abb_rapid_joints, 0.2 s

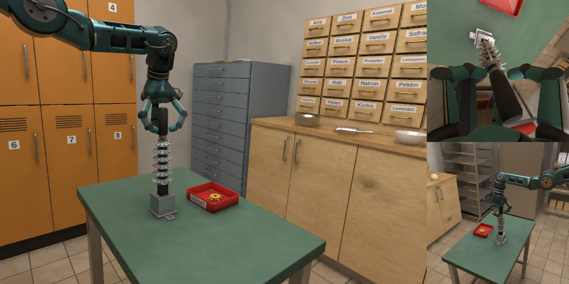R joints -2 53 39 22 -88 100, 637 13 243, -4 -30 -95, -14 -94 30, 38, tips 0 -29 136, 23 13 136, -23 13 136. Torso joints 811. Base. Camera 325 -635 391, 59 78 -23, 80 -60 4
MoveAbsJ [-1.6,53.2,39.1,22.1,-88.2,100.0], vmax, fine, tool0;
g_MoveTo 38.3;
Set_thumb [0.0,-29.3,136.1];
Set_index [23.3,13.5,135.7];
Set_middle [-22.6,13.0,135.8];
Set_torso [811.3];
Set_base [0.0,0.0,0.0];

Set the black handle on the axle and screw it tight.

MoveAbsJ [-1.5,54.1,37.3,21.6,-98.2,73.1], vmax, fine, tool0;
Set_thumb [0.0,-27.5,136.8];
Set_index [23.7,13.6,136.5];
Set_middle [-23.5,13.4,136.7];
Set_base [0.2,0.0,0.0];
